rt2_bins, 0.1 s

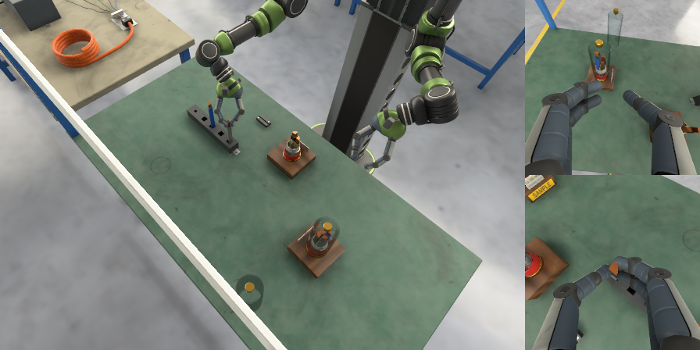R 615 -129 141, 46 45 -77, 71 -71 0, 4, tips 0 -9 144, 12 11 146, -12 13 146. L 502 317 284, 77 3 -64, 4 -100 0, 29, tips 0 24 146, 12 -22 146, -12 -23 146. Base. Camera 1062 469 1039, -37 -35 -86, -72 69 3

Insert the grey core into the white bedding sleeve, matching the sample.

0 128 128 138 128 128 128 255 128 128 128 128 128 128 128 128 128 128 128 136 128 128 128 196 128 128 128 128 128 128 128 128 128 128 128 128
